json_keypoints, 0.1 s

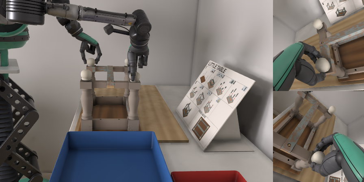R 436 -432 245, 0 0 -100, 39 92 0, 30, tips 16 24 124, 24 66 125, 6 72 126, -10 41 57, -22 42 51. L 377 -95 246, 1 0 -100, -100 7 -1, 30, tips 13 -23 124, 23 -71 125, 6 -66 124, -10 -41 57, -21 -40 52. Base. Camera 25 -1293 459, 43 86 -27, 90 -44 4
{"right": {"points": [436.0, -432.4, 365.4, 426.6, -455.4, 245.4, 446.0, -409.5, 245.4], "thumb": [16.3, 24.0, 124.1], "index": [23.8, 65.6, 124.9], "middle": [6.2, 72.0, 125.6], "ring": [-9.6, 41.4, 56.9], "little": [-21.7, 41.9, 51.2]}, "left": {"points": [376.3, -94.6, 365.9, 352.2, -93.2, 245.7, 402.3, -96.9, 246.1], "thumb": [13.2, -23.3, 124.0], "index": [23.4, -71.2, 125.5], "middle": [5.8, -65.9, 123.8], "ring": [-10.1, -40.9, 57.2], "little": [-21.4, -40.1, 52.0]}, "base": [0.0, 0.0, 0.000]}

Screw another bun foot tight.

{"right": {"points": [437.7, -433.8, 366.9, 428.5, -457.8, 246.9, 447.3, -410.0, 246.9], "thumb": [15.8, 23.0, 124.2], "index": [23.8, 66.6, 124.9], "middle": [6.2, 73.5, 125.6], "ring": [-9.5, 40.9, 57.1], "little": [-21.2, 41.3, 51.4]}, "left": {"points": [377.6, -96.2, 366.4, 351.8, -96.1, 246.3, 403.7, -98.5, 246.4], "thumb": [13.3, -23.0, 123.9], "index": [23.4, -72.8, 125.5], "middle": [5.8, -67.4, 123.9], "ring": [-9.4, -40.2, 57.4], "little": [-20.8, -39.8, 52.2]}}
